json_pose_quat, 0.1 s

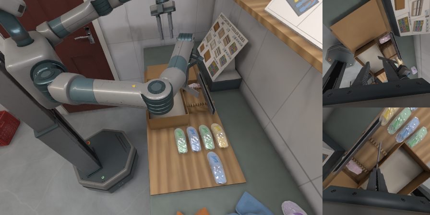R 643 -385 1005, 2 -1 -100, -100 -8 -2, 3. L 694 -164 1189, -14 -37 -92, 61 -77 21, 48. Base. Camera 169 -900 1631, 33 56 -76, 81 -58 -8
{"right": {"position": [0.643, -0.385, 1.005], "rotation": [0.003, -0.736, 0.677, -0.008], "gripper": 0.003}, "left": {"position": [0.694, -0.164, 1.189], "rotation": [0.154, 0.931, 0.304, -0.127], "gripper": 0.048}, "base": [0.000, 0.000, 0.000]}

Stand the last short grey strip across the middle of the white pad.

{"right": {"position": [0.592, -0.353, 1.005], "rotation": [0.001, -0.841, 0.541, 0.001], "gripper": 0.000}, "left": {"rotation": [0.155, 0.931, 0.304, -0.127]}}
